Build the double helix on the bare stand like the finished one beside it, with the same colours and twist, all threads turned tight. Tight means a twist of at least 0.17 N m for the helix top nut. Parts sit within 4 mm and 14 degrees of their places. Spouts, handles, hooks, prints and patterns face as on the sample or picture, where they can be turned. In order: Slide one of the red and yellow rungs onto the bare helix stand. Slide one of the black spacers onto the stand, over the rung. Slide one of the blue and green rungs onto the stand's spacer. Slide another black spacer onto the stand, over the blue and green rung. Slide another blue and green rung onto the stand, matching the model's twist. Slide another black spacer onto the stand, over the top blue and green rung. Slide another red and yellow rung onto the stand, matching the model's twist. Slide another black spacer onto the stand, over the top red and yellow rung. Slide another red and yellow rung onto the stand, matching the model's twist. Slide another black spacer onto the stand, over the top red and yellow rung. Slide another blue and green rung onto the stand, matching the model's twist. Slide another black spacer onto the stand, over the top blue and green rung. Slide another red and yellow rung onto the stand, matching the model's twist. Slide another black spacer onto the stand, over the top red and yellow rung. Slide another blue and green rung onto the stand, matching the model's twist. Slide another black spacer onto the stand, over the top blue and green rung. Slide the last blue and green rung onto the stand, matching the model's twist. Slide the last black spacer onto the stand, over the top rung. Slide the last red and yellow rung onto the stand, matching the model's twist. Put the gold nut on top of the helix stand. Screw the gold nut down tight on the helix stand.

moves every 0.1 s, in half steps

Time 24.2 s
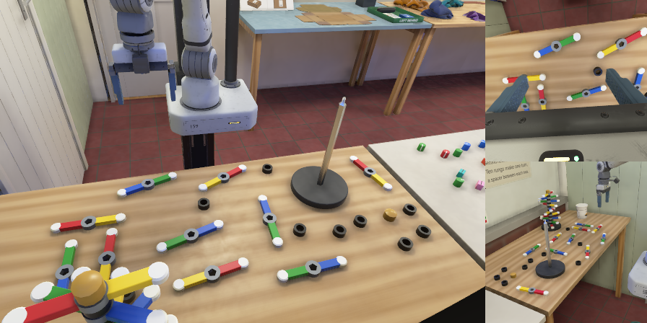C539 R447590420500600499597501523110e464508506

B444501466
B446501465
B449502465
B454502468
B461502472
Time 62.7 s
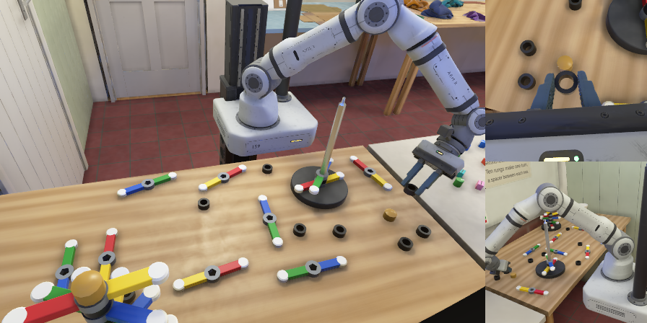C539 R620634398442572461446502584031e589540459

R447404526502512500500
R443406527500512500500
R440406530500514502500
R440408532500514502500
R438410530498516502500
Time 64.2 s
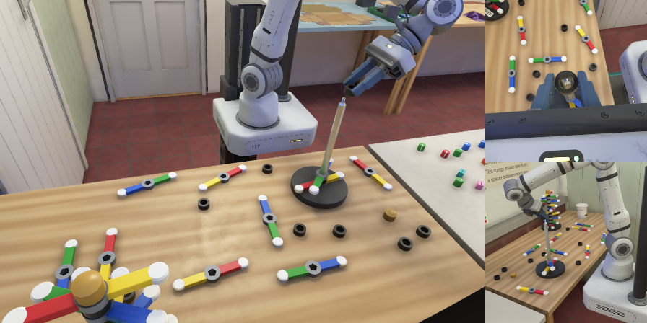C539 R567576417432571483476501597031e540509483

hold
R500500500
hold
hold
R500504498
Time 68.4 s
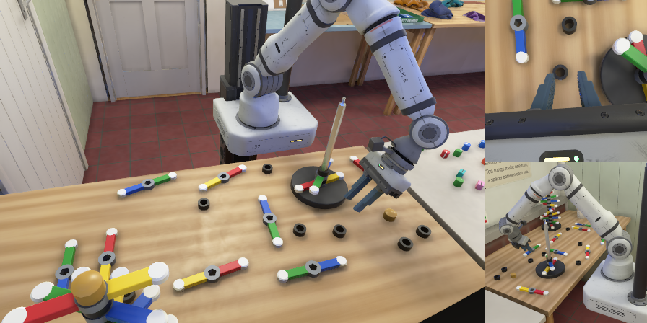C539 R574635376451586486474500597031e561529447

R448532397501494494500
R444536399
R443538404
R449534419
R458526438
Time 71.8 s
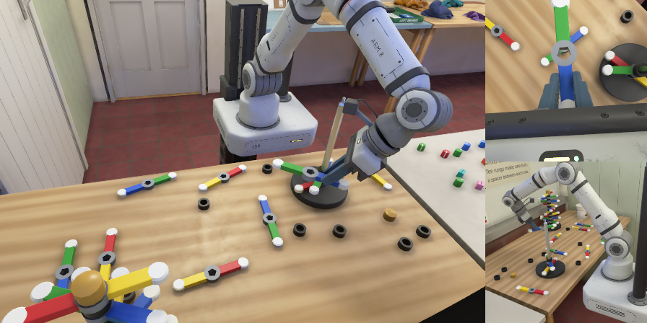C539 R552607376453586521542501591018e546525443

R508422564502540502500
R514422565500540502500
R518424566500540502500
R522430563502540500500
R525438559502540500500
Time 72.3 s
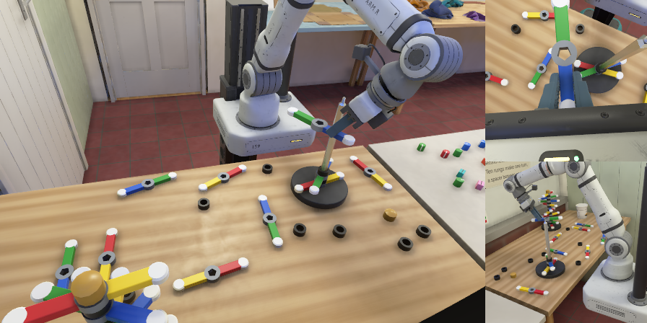C539 R556588393463586537572501570018e542518454

R528448550500540500500
R529456544500540498500
R526468536500540498500
R525478529500542498500
R526488522498542498500
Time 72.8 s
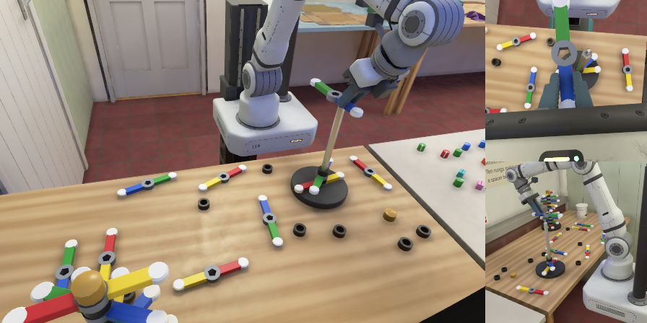C539 R563577404480586547592500539018e539515460

R525494518498540498500
R520498513498532500500
R515500508498526500500
hold
R502498502500506498500
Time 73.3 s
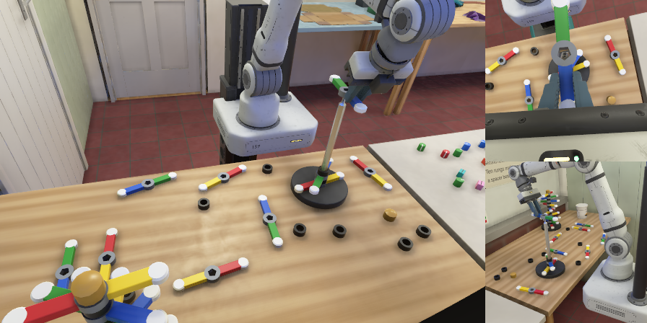C539 R568577407493587549599500514018e537513463

hold
R500500500500500500500
hold
R501506504
R499512506
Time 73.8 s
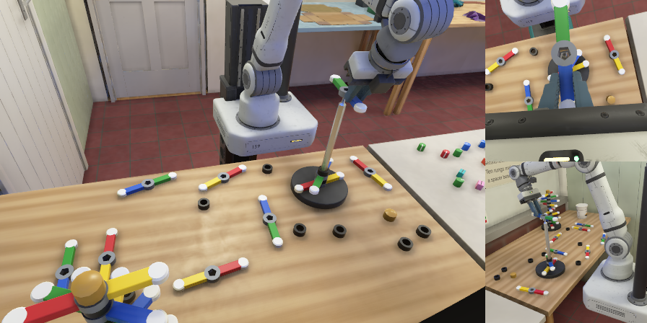C539 R568577407494587549599500513018e537513463

R499518506
R500524502
R500528500
R500534500
R500544500
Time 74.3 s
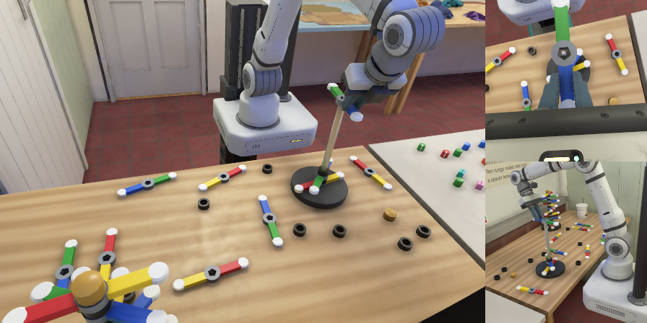C539 R568584408494587549599500514018e537514463

R500560500
R502576498
R500586500
R500590500
R500592500
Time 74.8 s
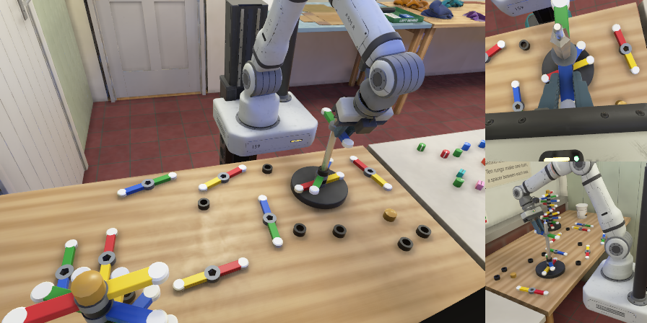C539 R568604407494587549599500514018e540516457

R500592500
R500590500
R500590500
R500586500
R500572500
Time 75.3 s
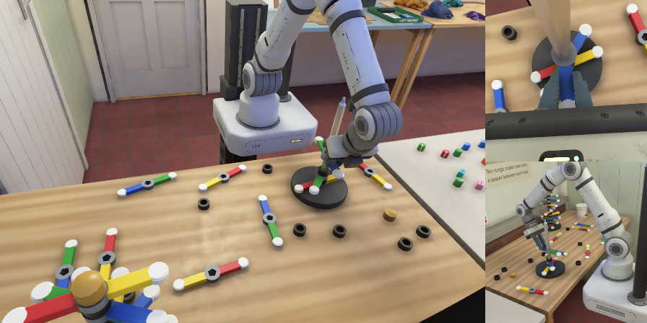C539 R568627407494587549599500514018e544522447

R500554500
R500532500
R500514500500500500510
R500504500500500500508
hold
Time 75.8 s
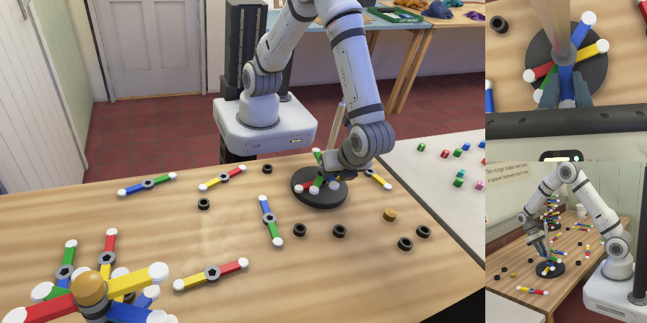C539 R568635407494587549599500514023e545525443

hold
hold
hold
R500474488500500500521
R494452475
R464444463502492500500
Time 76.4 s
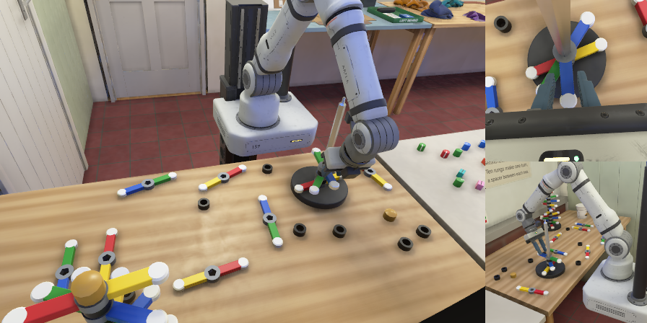C539 R567631405494587549599500514035e544524444

R429452460504484501500
R403466460506480501500
R392482468507478503500
R389500475509478503500
R388512481509478503500
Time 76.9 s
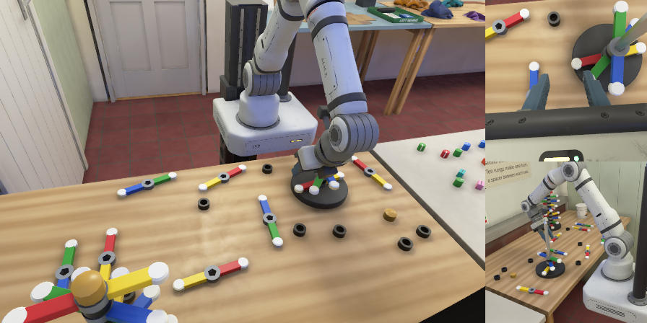C539 R544624396484584551595500530047e536524441

R389524489509478505500
R390532495509476505500
R392538497509478505500
R392542498509478507500
R393544500509478507500
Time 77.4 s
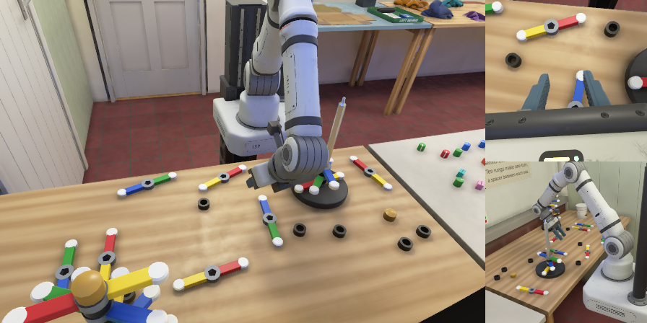C539 R515632393471579554588500548047e528529434

R395546500509478507500
R392544498507480507500
R396542498507480507500
R411536498507482507500
R431528499507484507500
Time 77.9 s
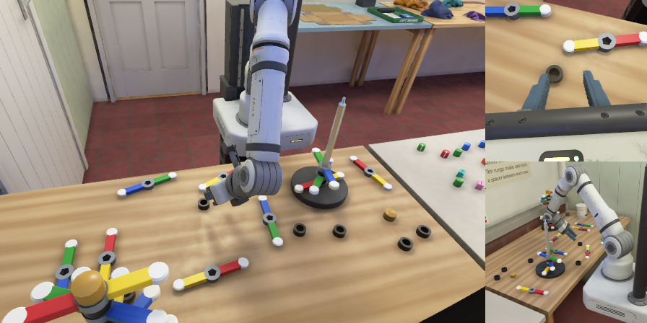C539 R489642393457573554578500562047e519535427

R461516498
R486506500
hold
hold
R495524507
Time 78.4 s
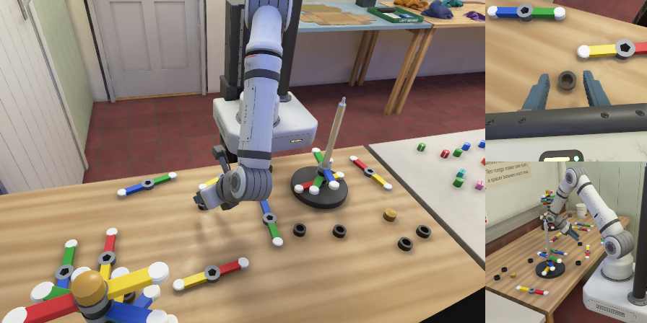C539 R484644393454571553576500565047e517537426

R490546514
R488552514
R490538512500500500482
R495522509
R496510503
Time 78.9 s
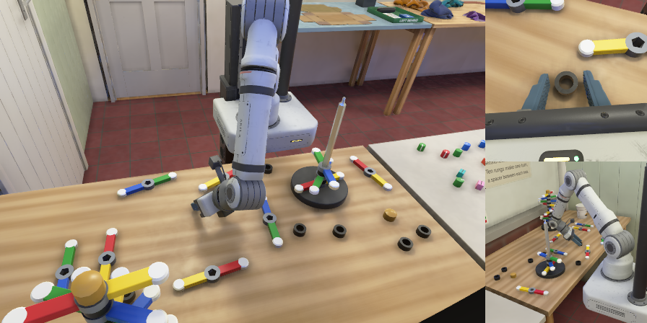C539 R481654396454571553576500565046e515541422

R500504500
hold
R500500500500500500496
hold
hold
hold
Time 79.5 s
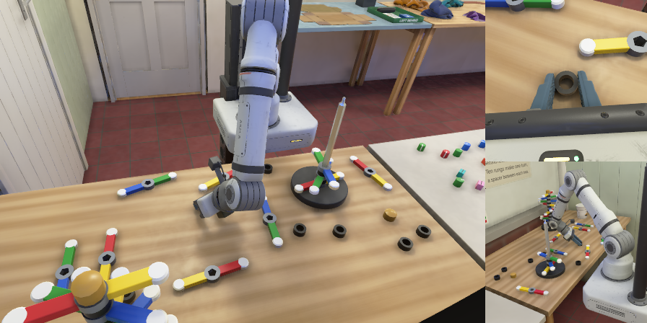C539 R481655396454571553576501565031e515541422

R505474503500500500505
R511448504500498500500
R528424512500496500500
R545414519500494502500
R556412522502492502500
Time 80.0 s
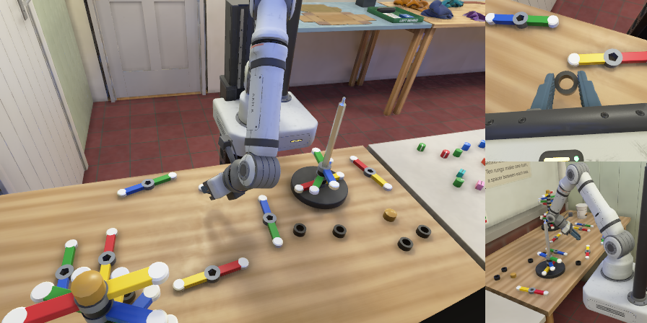C539 R488639398451571551573501568031e519532430

R561414525502490502500
R563416525502490500500
R565416524502490500500
R565418524502490500500
R566420522502488502500
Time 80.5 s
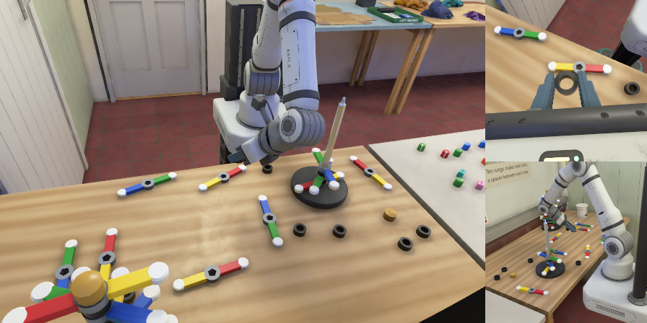C539 R505617405446570547566501575031e528520447

R568422522502486502500
R568422522500486500500
R568424522500486498500
R570424521500484500500
R574426519500480500500
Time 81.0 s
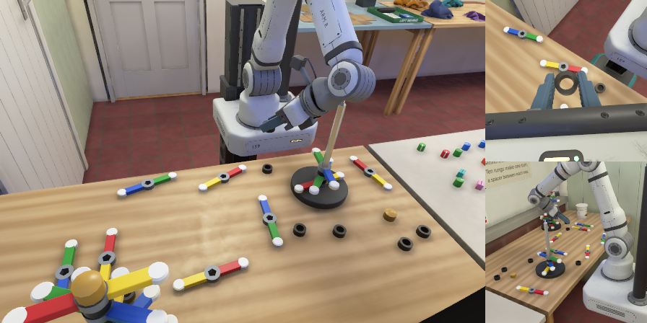C539 R523597411440570538555501584031e533513464

R577428516500480498500
R577432516500478498500
R579436516500476498500
R583440515500476498500
R587444513499474496500
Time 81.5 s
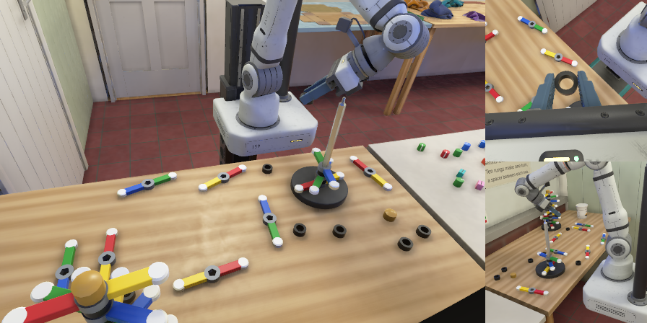C539 R544580415434571524536501593031e536510475

R593458510502474498500
R596474507502476500500
R586494505500480502500
R565508502500486500500
R535508503500494500500
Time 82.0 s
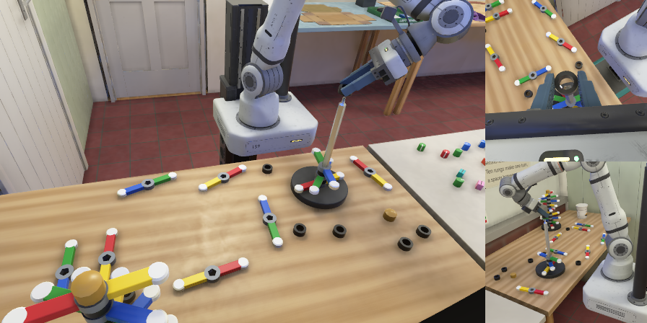C539 R564576417431571513519501598031e544511475

R512504500
hold
hold
R496506499
R494512499
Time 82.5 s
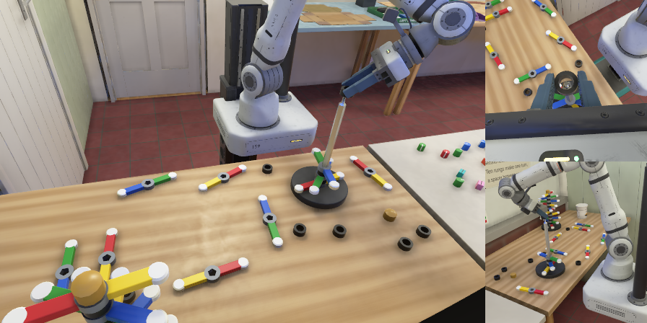C539 R565577416431571512518501598031e545511474

R494520499
R496526501
R500530500
R500532500
R500546500
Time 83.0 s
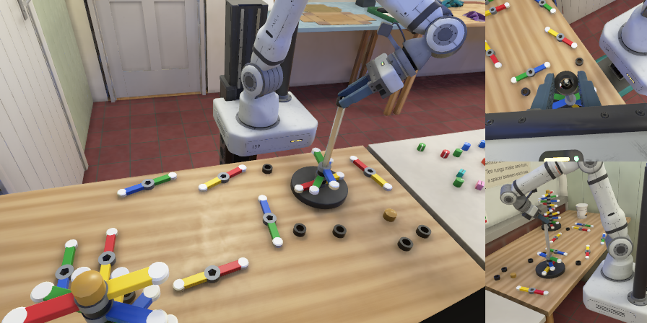C539 R564585416431571512518501598031e546512473

R500562500
R500584500
R500602500
R500610500
R502612500
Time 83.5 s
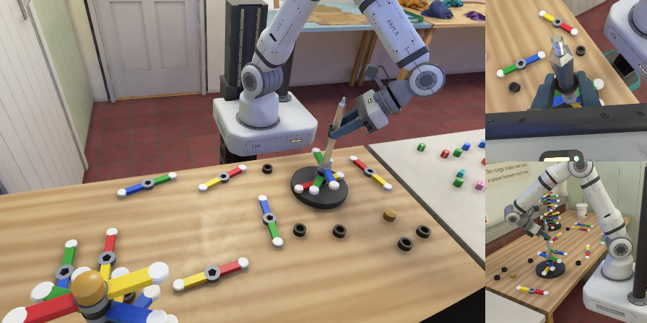C539 R565609416431571512518501598031e552516466

R500610500
R500606500
R500584500
R500560502
R500532502
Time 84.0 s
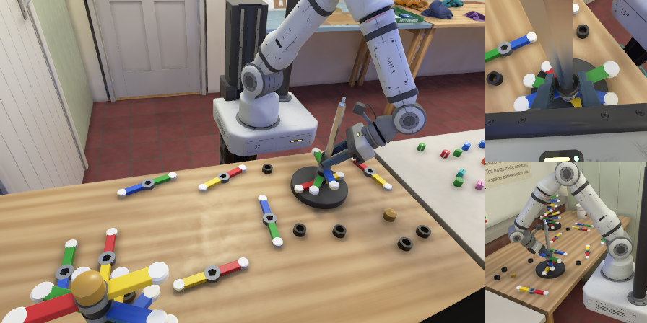C539 R565631416431571512518501598031e561523457

R500514500500500500510
R500502500500500500508
R500500500
hold
hold
hold
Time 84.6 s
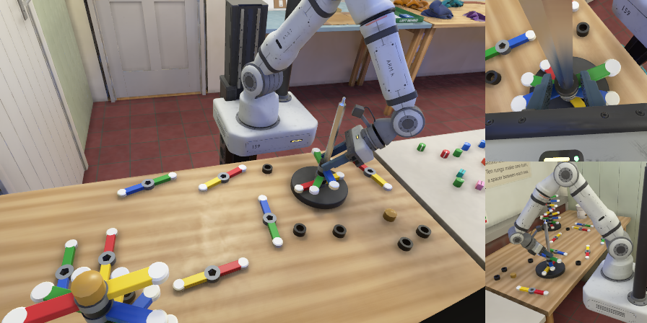C539 R565632416431571512518501598039e562524456

R520480497500500500508
R542462496500502500500
R573460501500512498500
R595470510499522496500
R606490520500528498500
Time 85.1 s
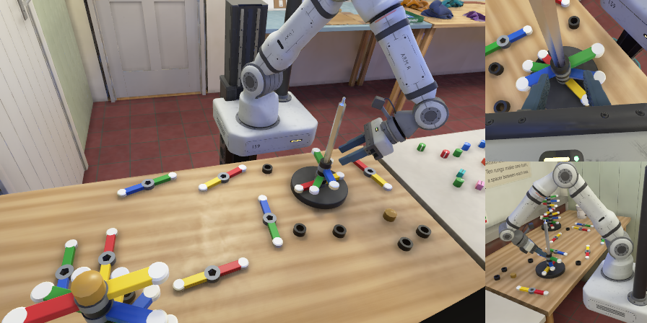C539 R576625416432572516524501597047e566525456

R608510530500532498500
R601534541500532500500
R592552546502532500500
R583566550502530502500
R573570551502530502500
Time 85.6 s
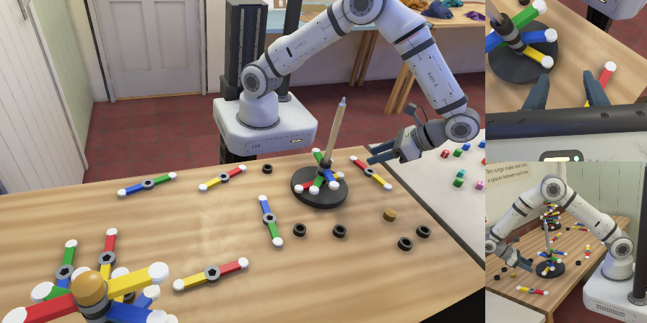C539 R604634426440572535551500586047e580537452

R560564545500526502500
R544552536500520500500
R525530520500512500500
hold
hold
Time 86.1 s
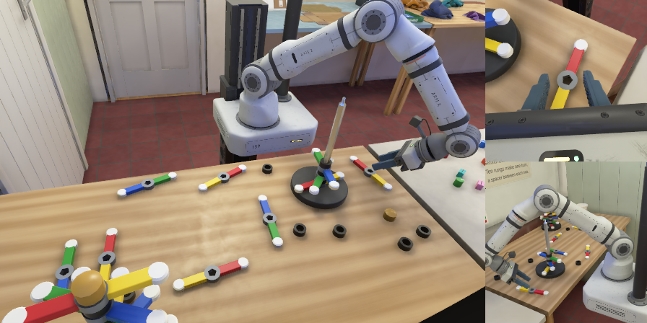C539 R614644434445571544563500578047e588545451

R498500500
hold
hold
R493524505
R488546512
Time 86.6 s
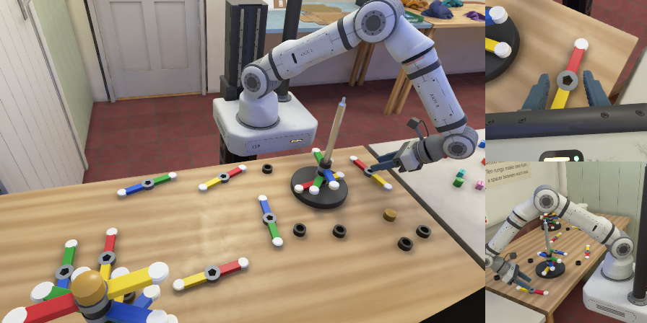C539 R613648435445571544563500578047e588545450

R486552512
R489540510500500500485
R493524505
R498510502
hold
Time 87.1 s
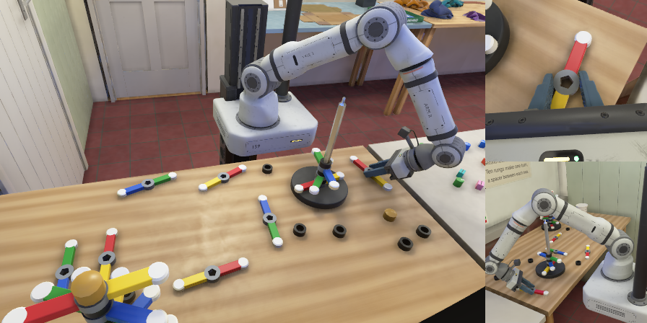C539 R611655436445571544563500578035e590549449

hold
hold
R498500500500500500496
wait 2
R500500500
R500496500500500498505
R498474500
R494448499
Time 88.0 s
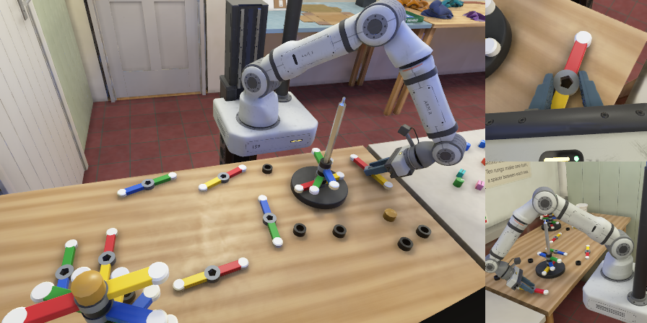C539 R611652436446572544563500578035e589547450

R484422499498500498500
R475406496497500496500
R467398495497498496500
R465400495495498497500
R463402494495498497500
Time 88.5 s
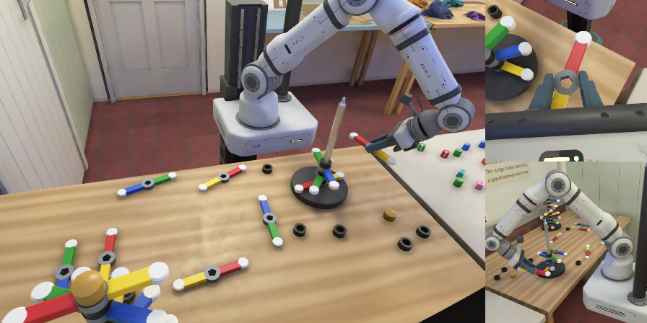C539 R603627435448575541562500578035e576531456

R462402492497496494500
R460402490497496494500
R460402490497494496500
R460402488498492498500
R459402484498492498500
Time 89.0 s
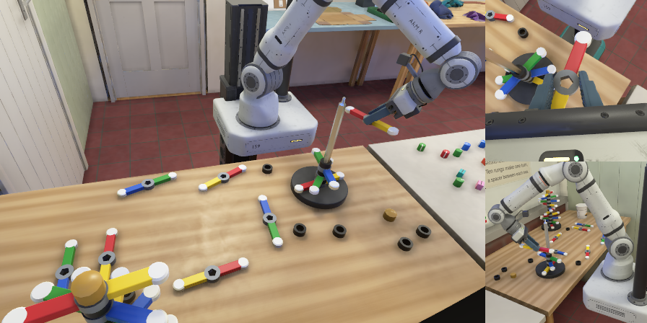C539 R593602433450578536558500581035e560519465

R456404480498490498500
R454406479498486498500
R451410471500482502500
R446416464503480504500
R434434456503480508500
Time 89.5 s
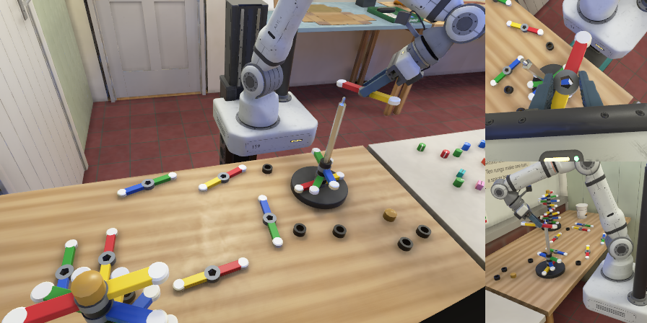C539 R579579425445578529546500589035e549513472

R424454451504480512500
R428484456506486515500
R444508464506492515500
R468514479504496510500
hold
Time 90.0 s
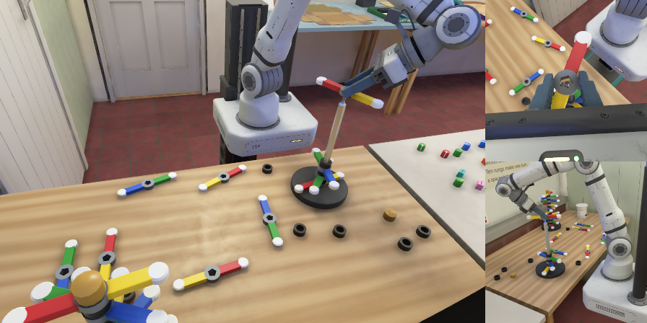C539 R566576416435571527538500592035e546513470

R498500502
hold
hold
R498506500
R494512503
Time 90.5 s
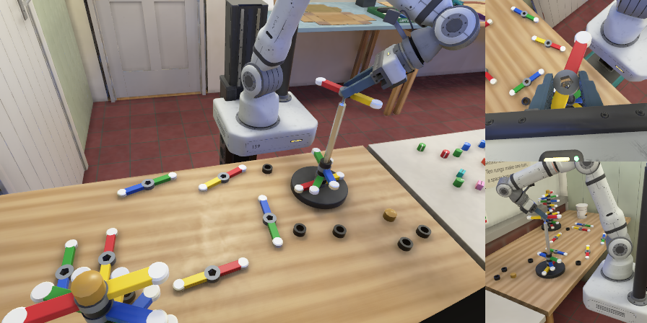C539 R565577417435571526538500592035e546513470

R494520503
R498524502
R500528500
R500532500
R500546500
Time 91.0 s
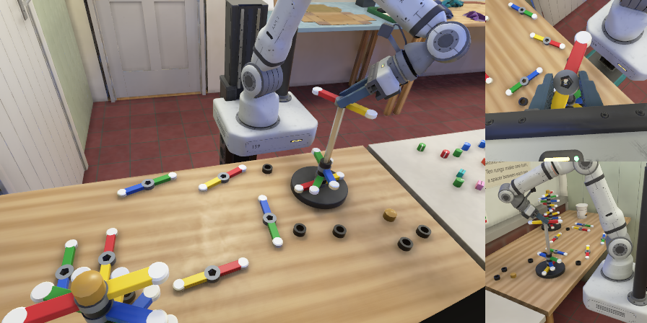C539 R565585417435571526538500592035e547513469

R500562500
R500580500
R500592500
R500598500
R500598500
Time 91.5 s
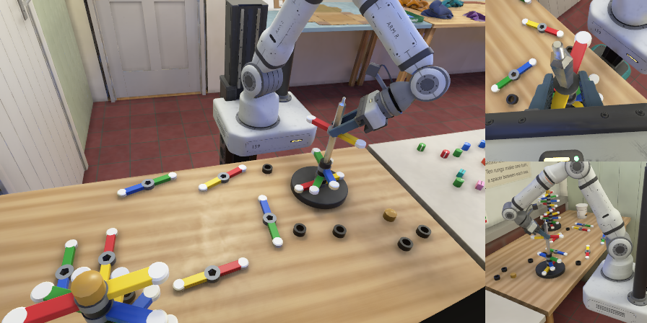C539 R565607417435571527538500592035e552517463

R500598500
R500594502
R500578500
R500556500
R500532500
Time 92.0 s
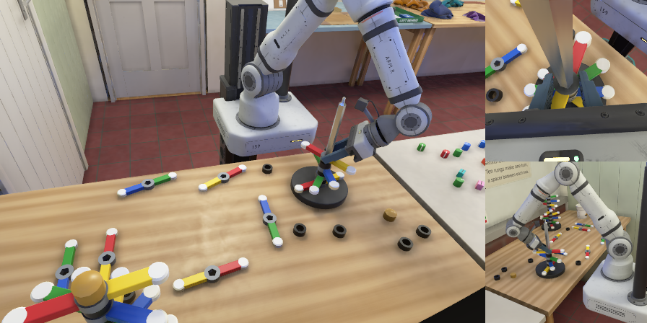C539 R565627417435571527538500592035e559523454

R500514500500500500510
R500504500500500500508
hold
hold
hold
hold
